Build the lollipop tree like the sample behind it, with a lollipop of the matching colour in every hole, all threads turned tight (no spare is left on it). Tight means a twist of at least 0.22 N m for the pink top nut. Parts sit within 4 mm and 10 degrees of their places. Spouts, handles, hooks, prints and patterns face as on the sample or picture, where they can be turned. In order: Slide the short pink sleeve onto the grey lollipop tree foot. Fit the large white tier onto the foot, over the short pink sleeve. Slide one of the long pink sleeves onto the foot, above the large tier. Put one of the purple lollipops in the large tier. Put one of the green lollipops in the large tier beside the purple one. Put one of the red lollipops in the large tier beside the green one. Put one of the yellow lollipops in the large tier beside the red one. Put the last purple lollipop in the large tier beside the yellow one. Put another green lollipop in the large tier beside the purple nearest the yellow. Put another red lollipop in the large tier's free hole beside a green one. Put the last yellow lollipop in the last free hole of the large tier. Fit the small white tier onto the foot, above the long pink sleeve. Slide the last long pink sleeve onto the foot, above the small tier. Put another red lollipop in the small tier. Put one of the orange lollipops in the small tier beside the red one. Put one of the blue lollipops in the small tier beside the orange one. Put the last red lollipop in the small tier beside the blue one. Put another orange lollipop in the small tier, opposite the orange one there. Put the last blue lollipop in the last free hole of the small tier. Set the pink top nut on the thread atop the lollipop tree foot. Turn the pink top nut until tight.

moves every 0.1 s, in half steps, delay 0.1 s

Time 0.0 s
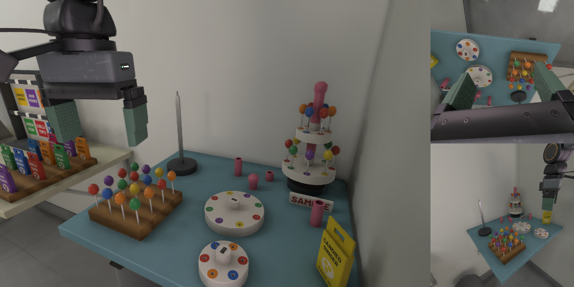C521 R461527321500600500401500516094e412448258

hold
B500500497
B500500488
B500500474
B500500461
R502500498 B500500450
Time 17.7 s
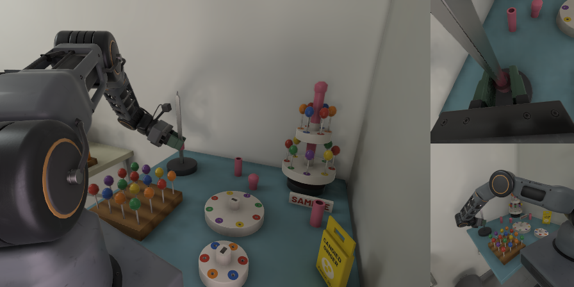C521 R472574431586550495494499400025e439500365

R500550500
R500530500500500502513
R500514500
hold
hold
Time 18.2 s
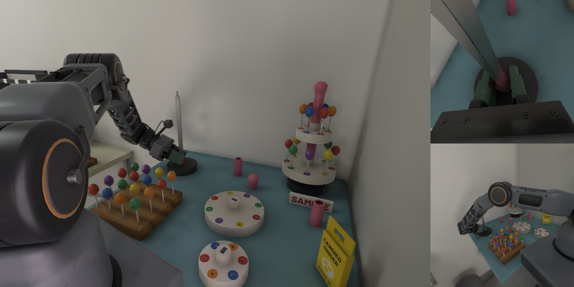C521 R472586431586551495494499400025e439508368

hold
hold
hold
hold
hold
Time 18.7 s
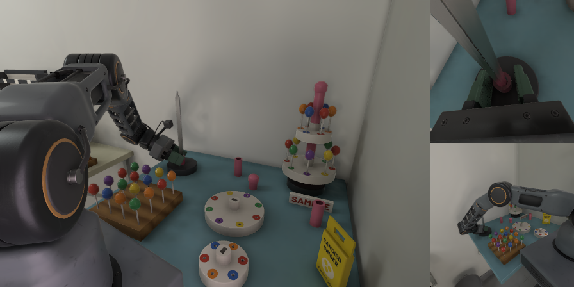C521 R472586431586551495494499400038e439508368

hold
R484490500
R464478501
R441466502
R431458500
R441460492
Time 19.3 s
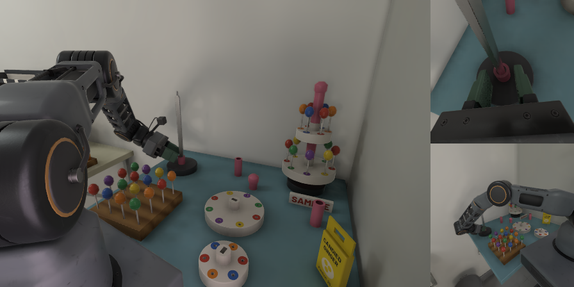C521 R465582432586551495495499400038e436507367

R465468477500502500506
R504482458500504500500
R536492443500506500500
R569488429500506500500
R586476419500506500500
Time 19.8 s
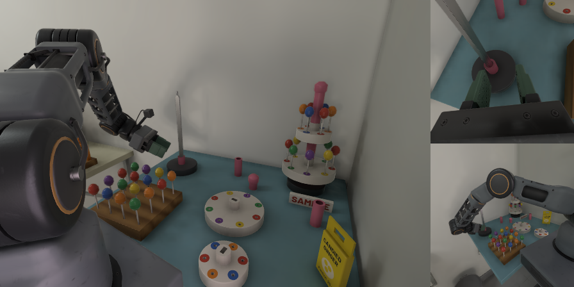C521 R460575423586550493492499400044e433496363

R595466416
R597462417
R595470414500502500500
R592484408
R588498403498502498500
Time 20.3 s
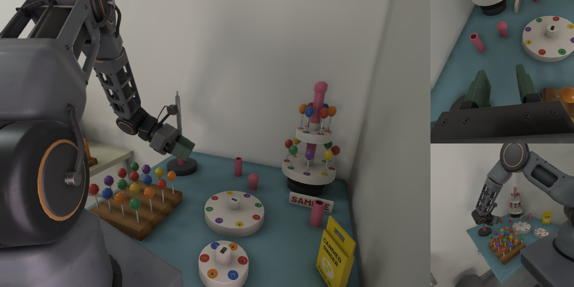C521 R484567401586551491489500401044e446475352

R587506401
R583514401500502500500
R578522402
R567528414
R552534435
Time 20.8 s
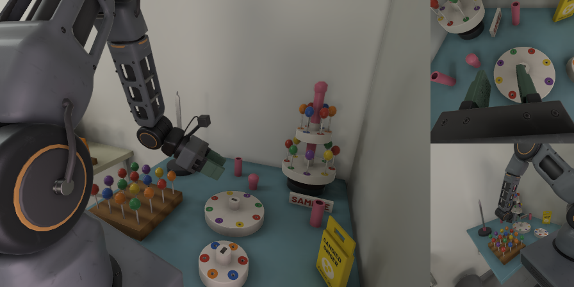C521 R507569374586551490488500401044e459467344

R532536462
R514532486
R502518498
R500506500
R500500498500502500500
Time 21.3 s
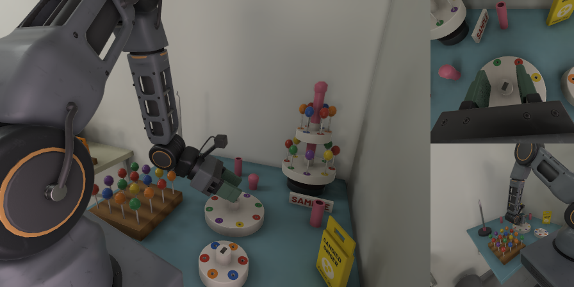C521 R515577365586551489488499401044e465470346

R500500500
hold
hold
hold
R500516500
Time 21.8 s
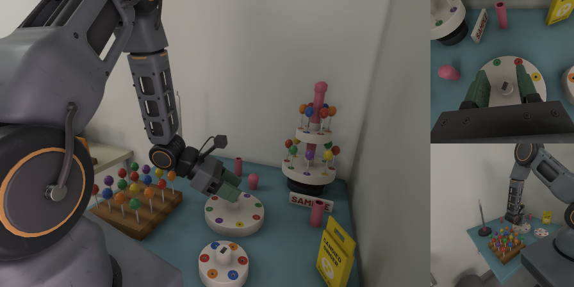C521 R515577365586551489487499401044e465471346

R500532500
R500536500
R500532500
R500520500
hold
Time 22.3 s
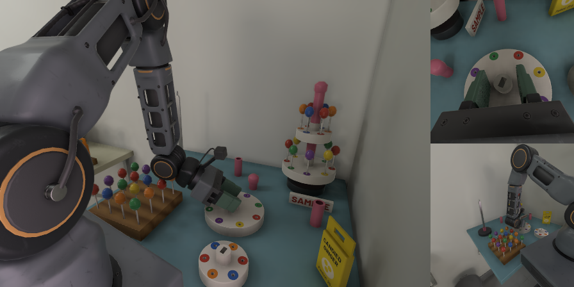C521 R515585365586550489487499401044e467476351

hold
R500500500500500500473
R500500500
hold
hold
hold
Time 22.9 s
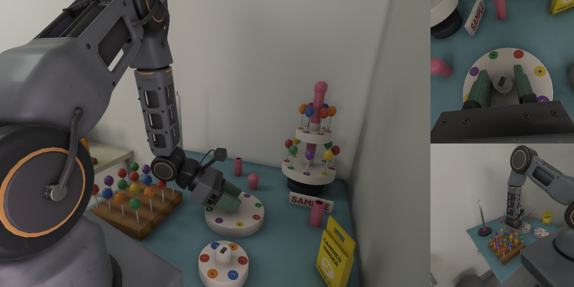C521 R515585365586550489487499401033e467477352

hold
hold
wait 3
R500484502
R495466505
R485442518
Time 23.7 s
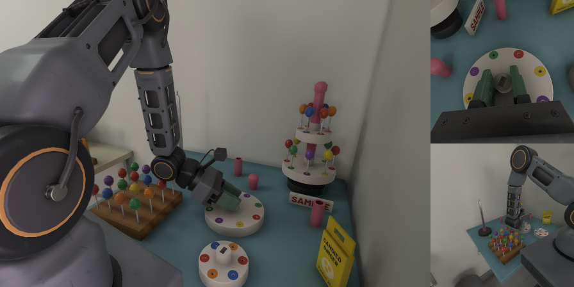C521 R515584365585551489487499401027e467476351

R475424531
R467406546
R462398553500498498500
R458394557500496498500
R458394557500492500500
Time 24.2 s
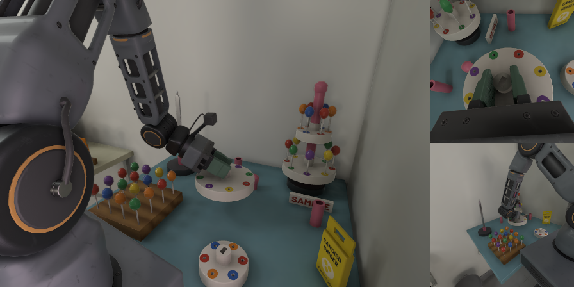C521 R508563374585551489488499401027e459463340

R458392557500490500500
R458392557500486498500
R458394557502484498500
R458394557502482498500
R455398560500480498500
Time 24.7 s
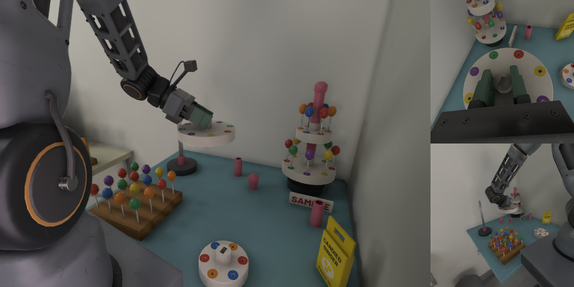C521 R496535390586551498498499400027e452455326

R452402566500480500500
R451414576500480500500
R449428588500482498500
R448452600502484498500
R449474606502486500500
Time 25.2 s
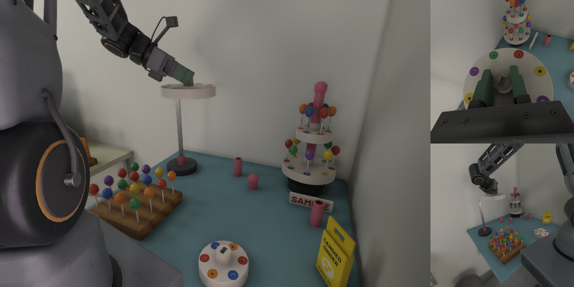C521 R483512409585551513516499401027e448454324

R454494595500490500500
R465506578500492498500
R479516550502494498500
R491520523
R497512506
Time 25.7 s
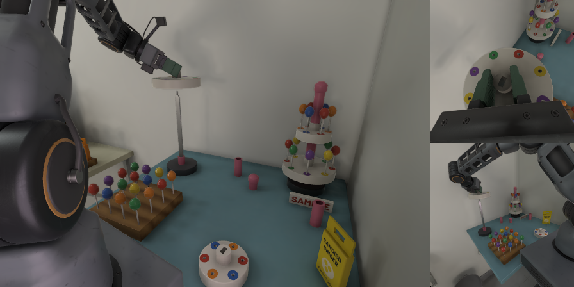C521 R472510432584551521525499403027e443464340

R500504500500500500500
R500498498
hold
hold
R500502498
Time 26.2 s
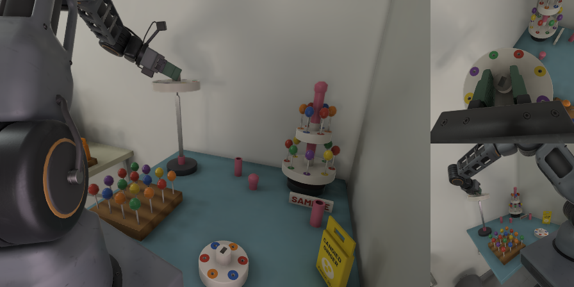C521 R472512432583551521525499403027e443465341

R500506498
R500508500
R500508500
R500508498
R500508498
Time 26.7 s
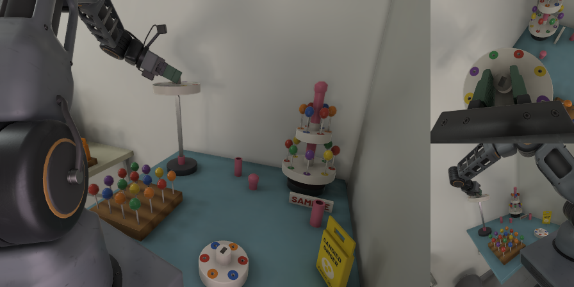C521 R472515432583551521525499403027e443465341

R498510500
R498510500
R500508500
R500508498
R500508498
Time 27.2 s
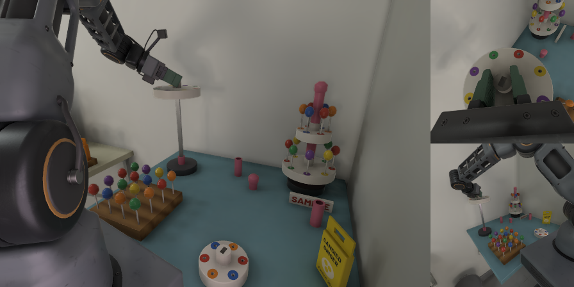C521 R472518432583551521525499403027e443466342

R498506500
R498502500
hold
R500498498
hold
R500500498
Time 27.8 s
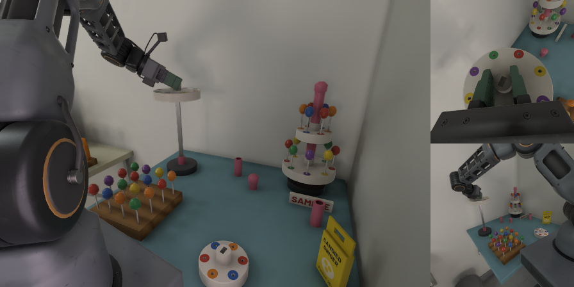C521 R472520432583551521525499403027e443466343

R500516498
R500536500
R500560500500498498500
R500576500
R498584498
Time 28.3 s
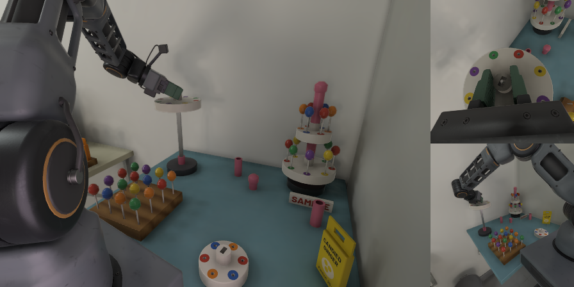C521 R472530432584550522526500403027e443468345

R500584500
R498584498
R498584498500498500500
R498584498
R500582500
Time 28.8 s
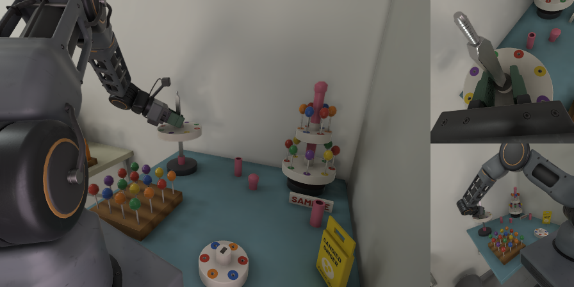C521 R472553432583550523526500404027e441476353

R500578500
R498570498500498500500
R498548498
R500528500500500500513
R500512500
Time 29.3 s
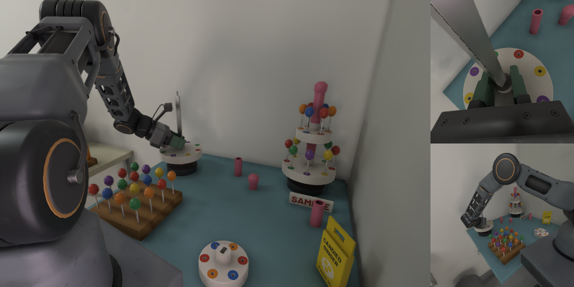C521 R472572432583550523527499404027e440487360

hold
hold
hold
hold
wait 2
R486492496
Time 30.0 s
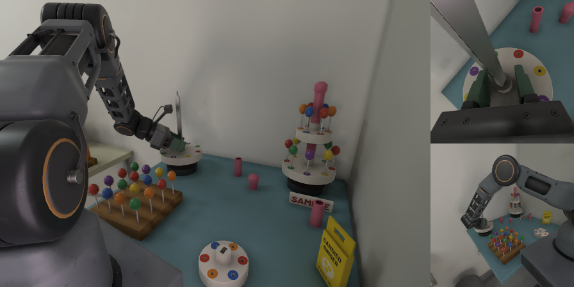C521 R472572432583550523527499404040e440488360

R469482490
R450468485
R440460481
R449466475500500502500
R472476468499500504503
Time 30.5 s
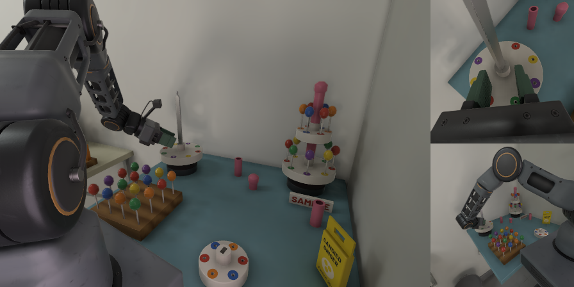C521 R462566429583550523527500404040e435484357

R509490463499500506500
R544504460497500506500
R579510459497500506500
R603510460497500506500
R616502468
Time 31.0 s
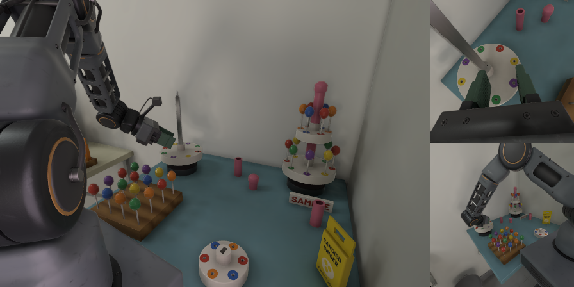C521 R468565419581554523527499404043e439475351

R620496483500498500500
R622498495
R622504505
R621514515500498500500
R614522520
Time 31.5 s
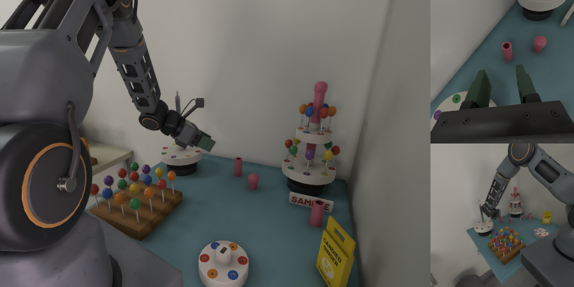C521 R500565415580556523528499404043e456472349

R596530518
R574536517500500502500
R541536512
R515532506
R502518502
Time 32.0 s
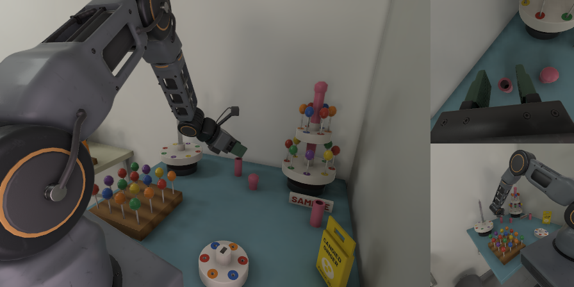C521 R523573419579557523529499404043e468480354

hold
hold
hold
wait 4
R498518500
R498534500
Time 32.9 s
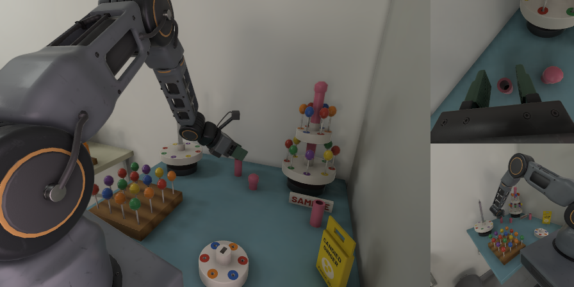C521 R523576420579557524529500404043e469482355

R500538502
R500532500
R500518500
R500506500
hold
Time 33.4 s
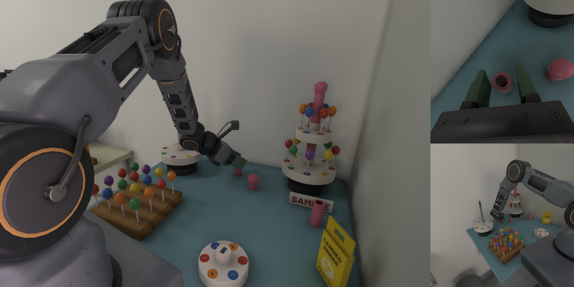C521 R523584420579557523529499404043e469488359

R500500498500500500474
hold
R500500500
hold
hold
hold
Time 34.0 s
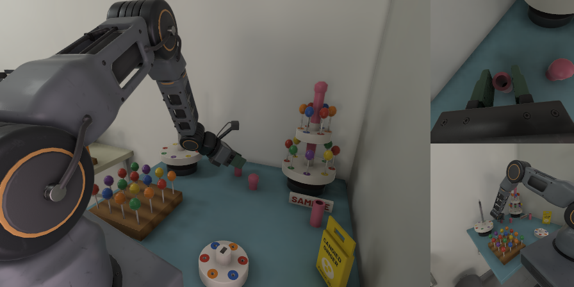C521 R523584420579557523529500404026e469488359

hold
hold
hold
R500500500500500500504
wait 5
R498482500
R494460501
R482430501
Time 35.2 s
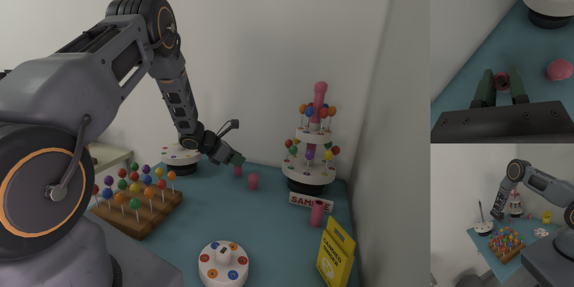C521 R522581420579557524529500404024e469487358

R467410501
R453394502
R443388504
R439386505
R437388505
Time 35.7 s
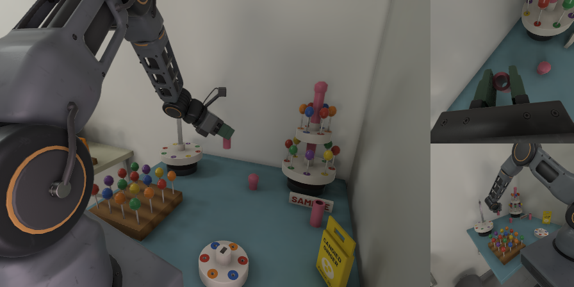C521 R511555421579557524529500404024e462471348

R437388505
R434388507
R430392510
R423398515
R417410529
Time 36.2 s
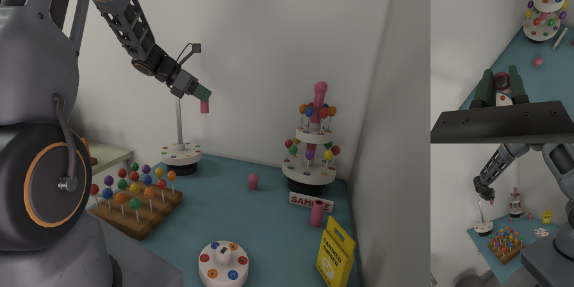C521 R493525423579557524529500404024e453460335

R416426539
R426448540
R441468534
R462488523
R482502512
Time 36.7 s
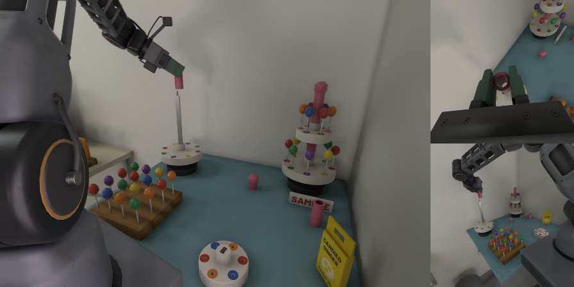C521 R473510432579557523529499404024e445462337

R495506505
hold
hold
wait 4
R502498498
hold
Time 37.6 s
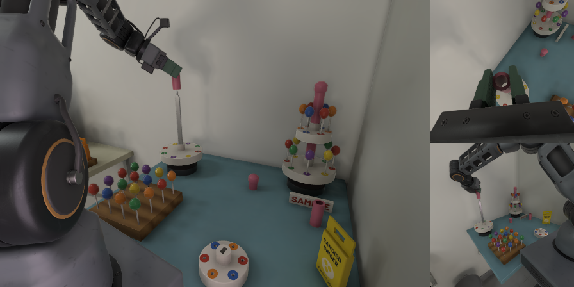C521 R472511433579557524529499404024e444463339

hold
hold
R500512502
R498524502
R498528502
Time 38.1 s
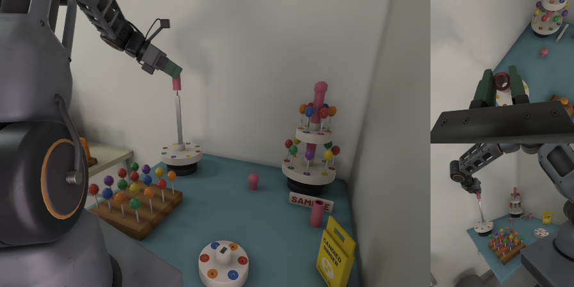C521 R472512433579557524529499404024e444463339

R500528500
R502534498
R500544500
R500560500
R500574500
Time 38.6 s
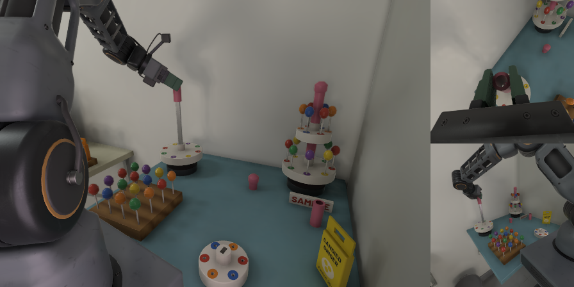C521 R472522433579556524529499404024e444465341

R500584500
R500584500
R500584498
R500582498
R500578500
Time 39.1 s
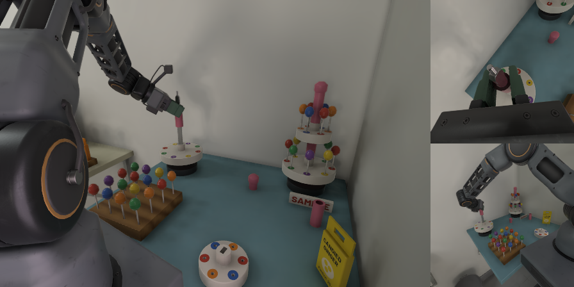C521 R472545432579556524529499404024e443471348

R500570500
R500550500
R500530500500500500514
R500512500
hold
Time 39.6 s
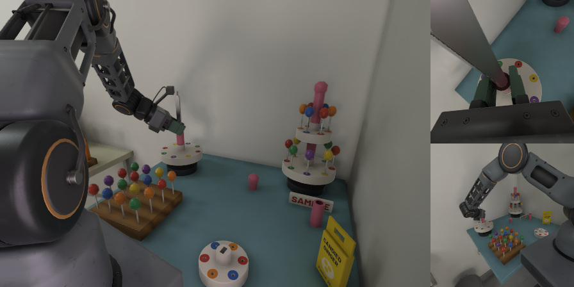C521 R472559432579556523529499404024e442478354

hold
hold
hold
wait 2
R486490496
R469478492
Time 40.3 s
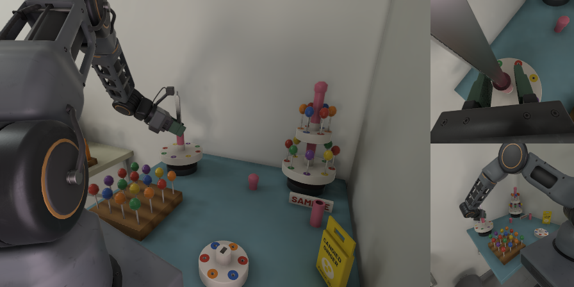C521 R472559432579556523529499404038e442478354

R452466485500500502500
R440458479499502504500
R443466472496514516500
R455480463492530529494
R468498453494542546500
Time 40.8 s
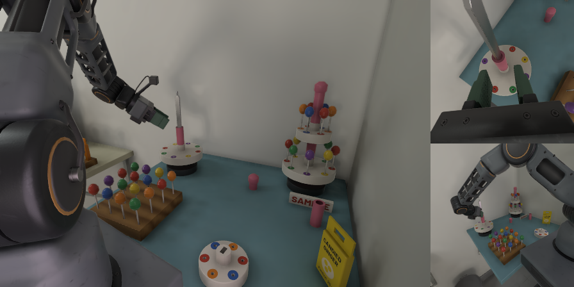C521 R458550427576563517522500402038e438473349

R476514438496552556500
R489526420500552559500
R497536405504548555500
R498542397510544556500
R492548400514538557500
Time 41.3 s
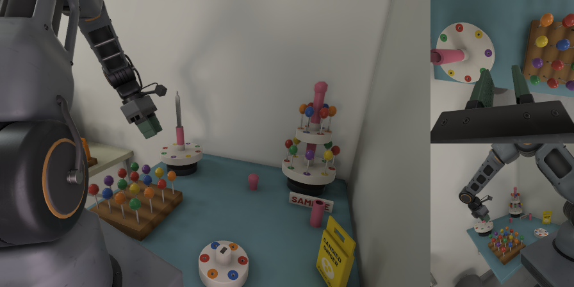C521 R454556406538592492478500402032e444465341

R485552419517528553500
R484552443516520545500
R488544468510512528500
R496536487
R498522498
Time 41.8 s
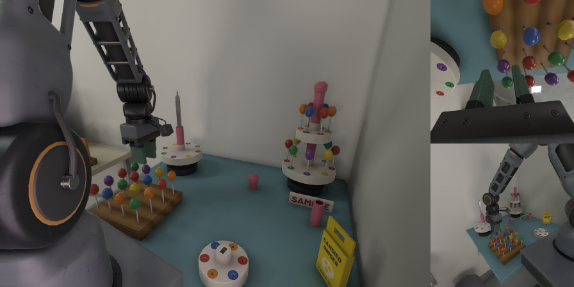C521 R451568390500600500459500409032e451457331

R500508500
hold
hold
R500514500
R500526498
R500530498
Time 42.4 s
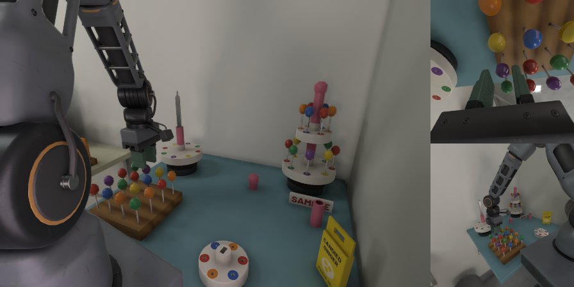C521 R450571390500600499459499409032e451459333

R500526500
R500516500
hold
hold
R500500500500500502485
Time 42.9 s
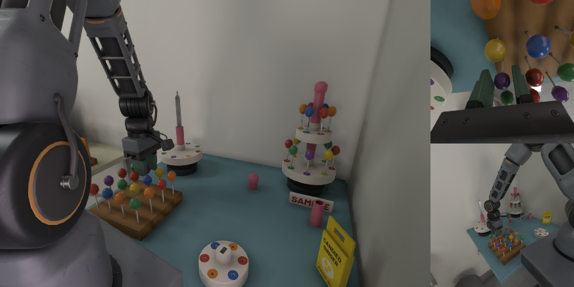C521 R450577390500600499459499409032e451461336

hold
hold
hold
hold
hold
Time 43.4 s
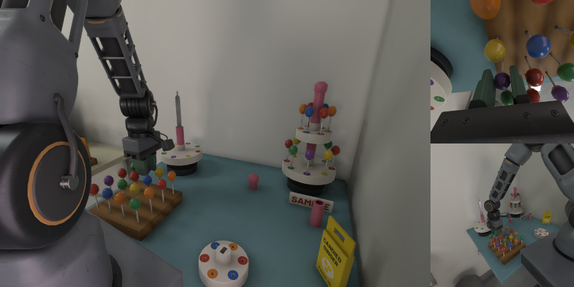C521 R450577390499600499459499409023e451461336

hold
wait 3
R500484500
R500464500
R499440506500502498500
R497424518500506500500
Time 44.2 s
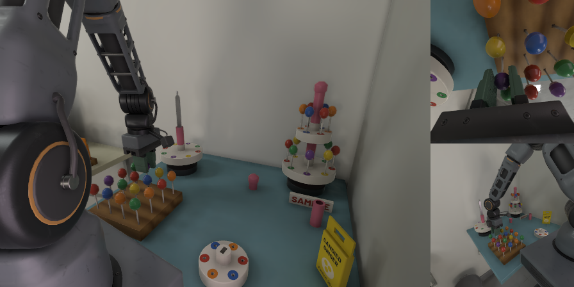C521 R450573390499600499459499409022e451459334

R490420545500514500500
R486428571500520500500
R483446595500526500500
R485460607500530500500
R496470615500536500500
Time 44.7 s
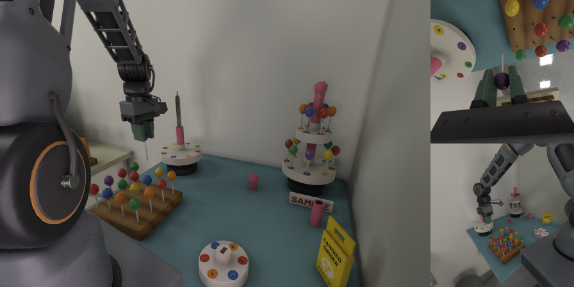C521 R448554404500600499446499416022e450459333

R512476615502542500500
R537482608502544500500
R559490599502546500500
R579502588502546500500
R588512575502544500500
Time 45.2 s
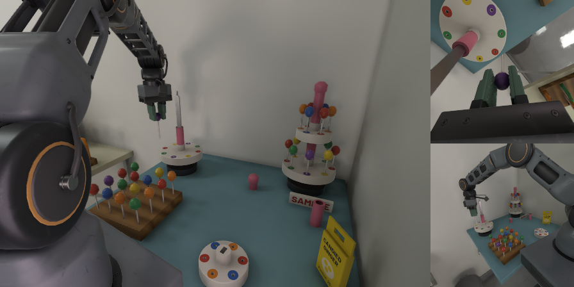C521 R453548434500600499419499442022e452475353

R587524555502536500500
R578534535502528500500
R552536519502518498500
R525534508
R508520503500502500500
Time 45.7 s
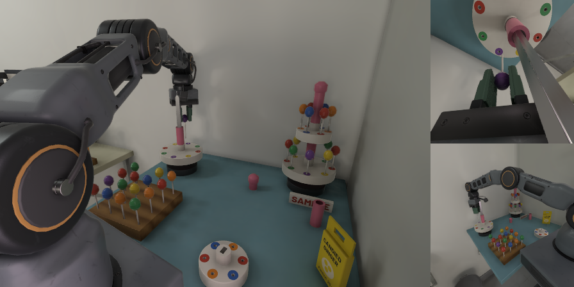C521 R472554447499600499405499468022e461495364

hold
hold
hold
hold
hold
R500504500502500498500
